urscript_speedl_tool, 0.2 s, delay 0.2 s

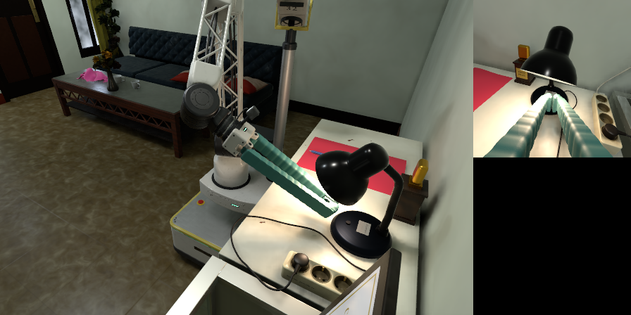R 242 493 537, 81 53 -27, -32 0 -95, 0. Camera 581, 1 55 84, 100 -2 0

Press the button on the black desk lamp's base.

speedl(in_tool([-0.034, 0.000, -0.132, 0.02, 0.00, -0.01]), a=5)
rq_move(201)
